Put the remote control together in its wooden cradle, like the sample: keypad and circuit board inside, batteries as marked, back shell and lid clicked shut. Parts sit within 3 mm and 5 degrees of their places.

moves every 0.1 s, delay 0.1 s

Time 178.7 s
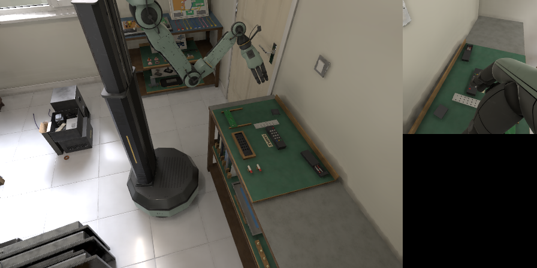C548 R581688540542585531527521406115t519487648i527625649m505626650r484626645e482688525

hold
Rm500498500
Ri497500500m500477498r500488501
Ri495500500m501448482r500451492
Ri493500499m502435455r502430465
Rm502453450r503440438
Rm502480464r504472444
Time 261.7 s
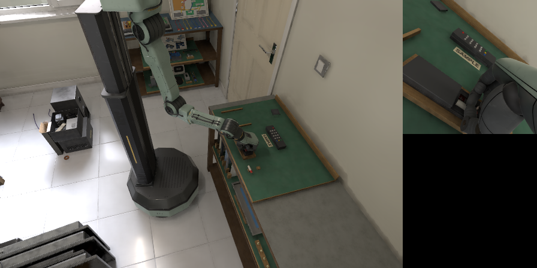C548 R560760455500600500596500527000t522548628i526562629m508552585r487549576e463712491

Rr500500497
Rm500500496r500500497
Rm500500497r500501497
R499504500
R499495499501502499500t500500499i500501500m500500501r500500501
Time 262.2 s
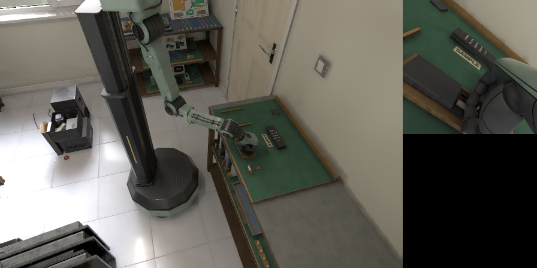C548 R560760455500600500596500527000t522548628i525562629m508552580r487550571e463712491

R499487498502506497500t500494500i499508501m500500506r500499506
R499485495504514492500t500489500i498513500m500500505r500498508
R498489492505522487500r500500507
R497493491504527484500m500500503
R497495491503528484500m499500505
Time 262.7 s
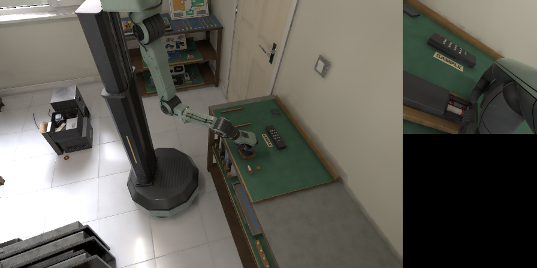C548 R561755452515599505599485501006t522538628i524575630m508552585r487548579e456714495

R498496491502528484500
R499497492501528485500
R499497494500524488500
R499498496499518491500
R500499496499516493500
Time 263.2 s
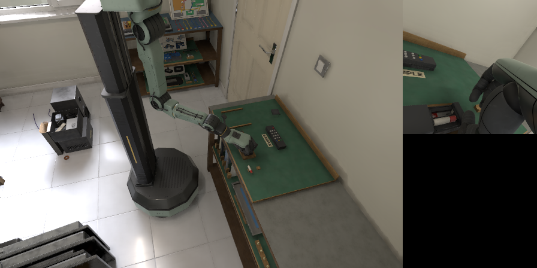C548 R561752448541591493579461453008t522537629i523576630m508552590r487549580e439716508

R500500496500516494500
R500500497501515495500
R500500497502514496500
R501499496502514497500
R501500496502515497500
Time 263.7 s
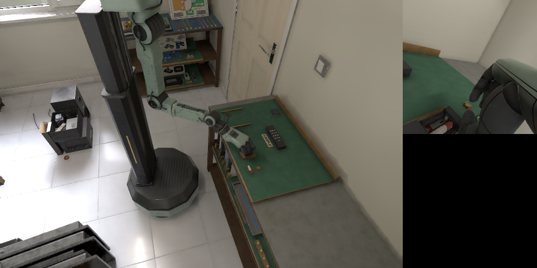C548 R561752445545588484561457434008t522537629i523576630m508552590r487549580e436716509

R501501496503516496500
R501502495504518496500
R501501494505519496500
R501501492508521495500
R501503490511525494500
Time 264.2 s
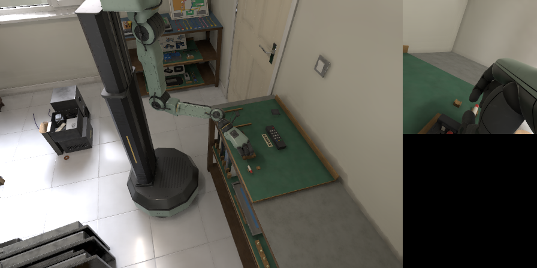C548 R561753442545586476532460414008t522537629i523576630m508552590r487549580e439716507

R502504489512528494500
R502505489513529494500
R502504489512530496500
R503503489512530499500
R504503489512530501500
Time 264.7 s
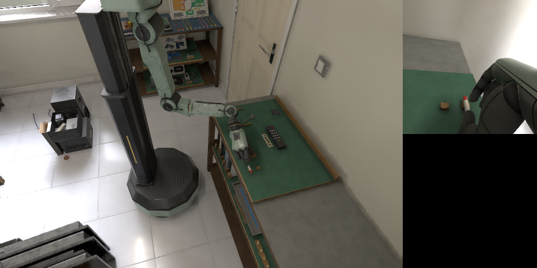C548 R562755436541587472478480405008t522537629i523576630m508552590r487549580e455715503

R504502489513530504500
R504501489515529506500
R504499488516528506500
R503499488517528506500
R503499488519527505500
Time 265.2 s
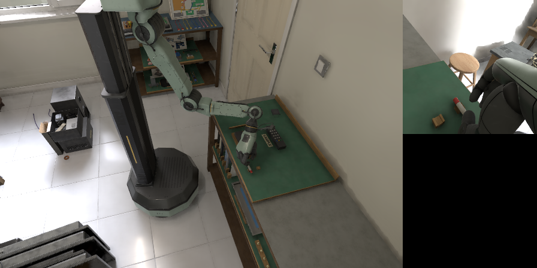C548 R563756429518596480427500432008t522537629i523576630m508552590r487549580e490702491

R502498488519526503500
R501498489518526501500
R500500491515522500500
R500503493511515499500
R500504497507508499500
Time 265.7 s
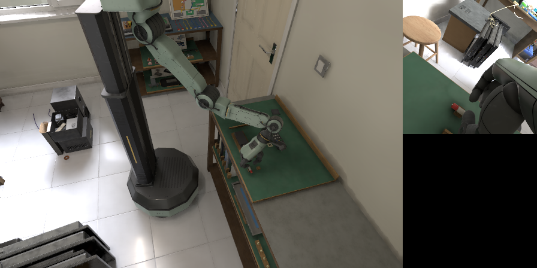C548 R563756425512599500406512468008t522537629i523576630m508552590r487549580e506686477

R500501499
hold
hold
R500502500
R500508500
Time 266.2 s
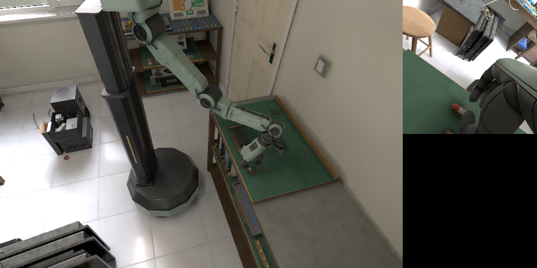C548 R563757425513599504405514473008t522537629i523576630m508552590r487549580e508682473

R500513500
R500513501
R500511501
R500510500
R500509500
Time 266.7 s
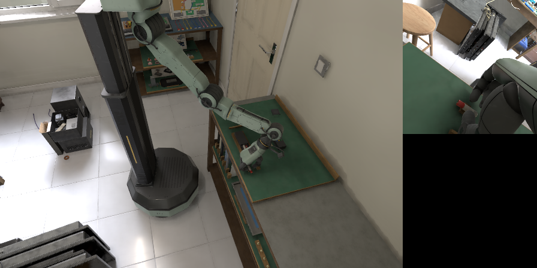C548 R563764425513599504405513473008t522537629i523576630m508552590r487549580e510680472

hold
hold
Rt500502500i500499500
Rt500505500i500495500
hold
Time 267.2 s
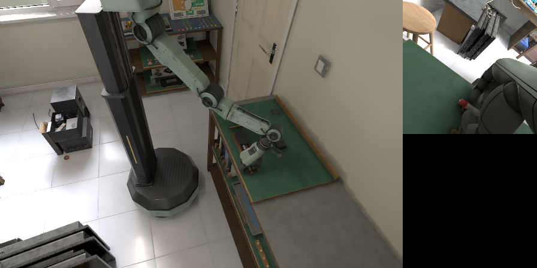C548 R563765425513599504405514473006t522539629i524575630m508552590r487549580e510680472

R500500500500501500500i500495500
Ri500499500
Rt500501500i500501500
R500501500t500502500i500500499
Rt500503500
Rt500504500
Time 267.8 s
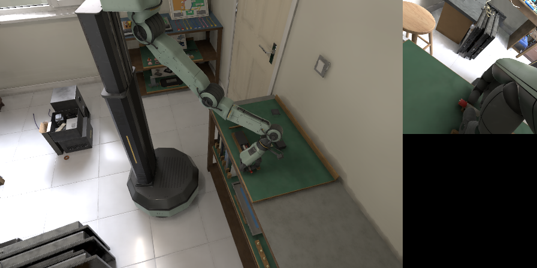C548 R563765425513599504405514473001t522543629i524573630m507552590r487549580e510679472

hold
Rt500503500
Rt500500499i500499500m500500499
Rt500501498i500497499m500500497r500500497
Rm501500496r500500496
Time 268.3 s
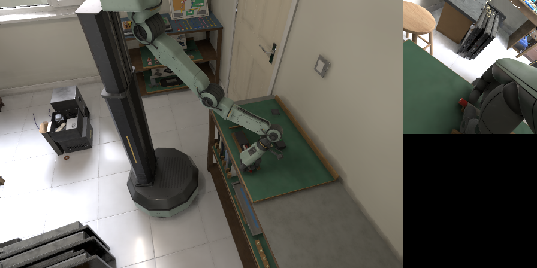C548 R563765425513599504405514473000t522546629i524573630m508552589r487549580e510679472

Rt501502499i501497499m501500496
Rm500500496r500500497
Rm500500496r500500497
Rm500500496r500500497
Rm500500496r500500497
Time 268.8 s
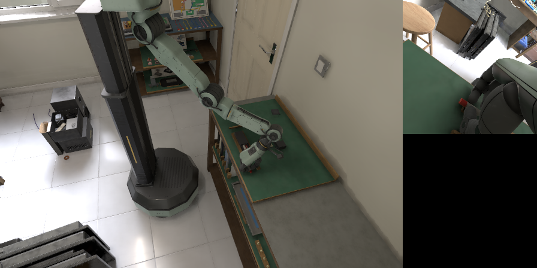C548 R563765425513599504405514474000t522545628i525572630m508552583r487549575e510679472

Ri500497499m500500497r500501497
Rm500501497r500501497
hold
Rr500501498
hold
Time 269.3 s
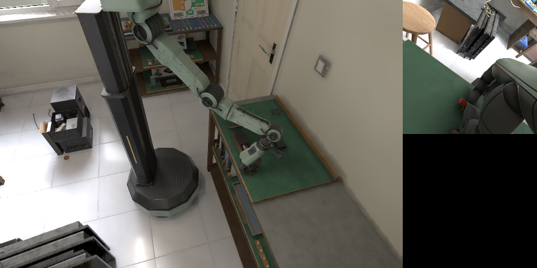C548 R563765425513599504405514474000t522545628i524572630m508553578r487550569e510679472

hold
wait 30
R501499500500499500500
R501490501499498500500
R500481502497496500500t500503499
R500483505493489500500
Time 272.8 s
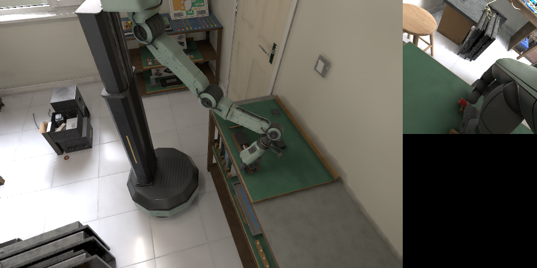C548 R564762425513599503405513471000t523546628i524571630m508553578r487551569e509681473

R499489508489483501500
R499493510486479501500i500498499
R500495511484476500500
R499496512483474498500
R498496512483473496500
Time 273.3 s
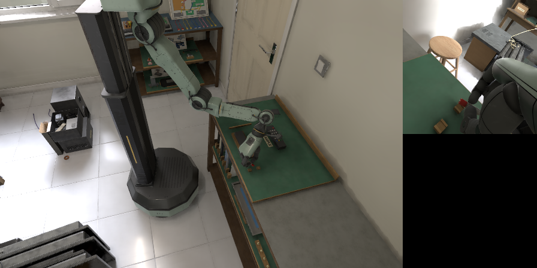C548 R564756430517597483426501433000t522546628i524571630m508553578r487551569e492700490

R497496512483473494500
R497496512484472494500
R497497512486471495500
R498497512487470497500
R499497512487469499500
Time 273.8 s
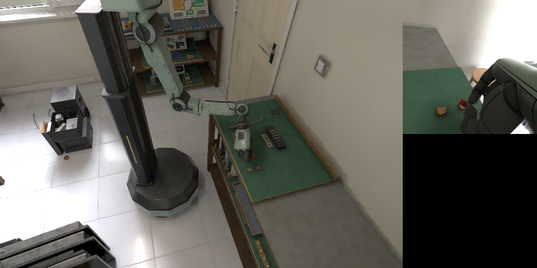C548 R563754436537589473470484406000t522546628i524571630m508553578r487551569e463713501

R499497512488469501500
R499497512488470503500
R499498512487471505500
R500499511487472506500
R500499510490474505500
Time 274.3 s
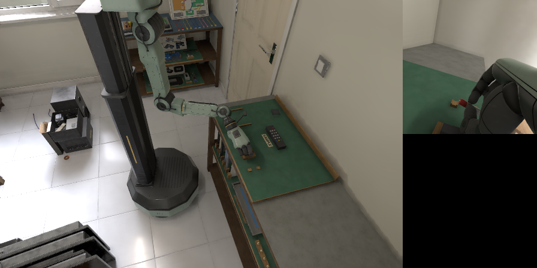C548 R563753442544587476521464409000t522546628i524571630m508553578r487551569e446716505

R499499508492477504500
R499500506494480503500
R500500505496483503500
R500500504497484503500
R500500504498485503500
